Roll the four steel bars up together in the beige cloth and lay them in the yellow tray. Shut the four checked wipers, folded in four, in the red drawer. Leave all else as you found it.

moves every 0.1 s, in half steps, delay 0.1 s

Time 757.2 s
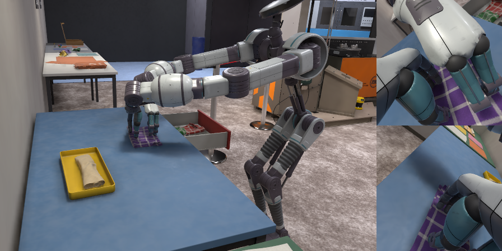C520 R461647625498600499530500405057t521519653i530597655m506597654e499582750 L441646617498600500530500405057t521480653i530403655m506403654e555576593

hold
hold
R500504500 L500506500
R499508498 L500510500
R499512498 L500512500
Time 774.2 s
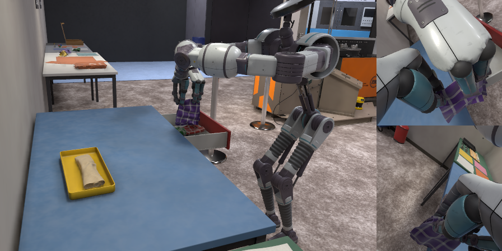C520 R519611644500600493536494407000t519544653i528565655m504563656e514567784 L499610635503600491536491407000t521455654i529436655m506438654e603553561

R567506524499500498500 L562506519497500499500e534494477
R567510524498500496500 L564510518498500496500e529496482
R567508524498500496500 L565508520498500496500e531496481
R565506525 L563504521497500499500e528494484
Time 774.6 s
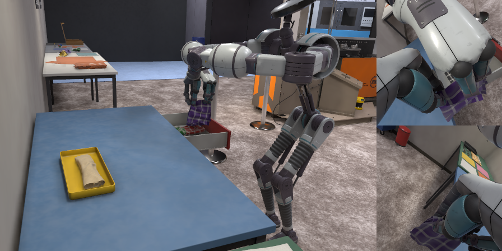C520 R534612649501600492536492407000t519544653i528565655m504563656e516567790 L513612640504599489536489408000t521455654i529436655m506438654e610552557

R567510526498500496500 L566510522496500497500e526498485
R565506525 L562504519e528494484
R565510525499500498500 L562508519496502497500e524496486
R563512521497500499500 L560512518e520498491
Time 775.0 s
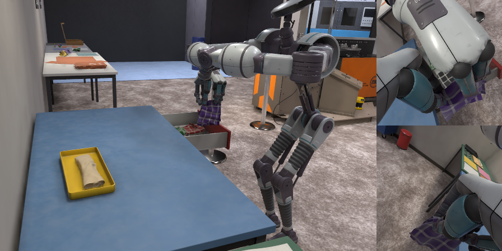C520 R547614655502600490536490407000t519544653i528565655m504563656e517568795 L527613646505599487536486408000t521455654i529436655m506438654e616551554

R555516518496500497500 L552514517495500498500
R543528515496500497500 L539526512495500498500
R528538511496500495500 L526536508494500496500
R519544507496500495500 L518542505491500495500
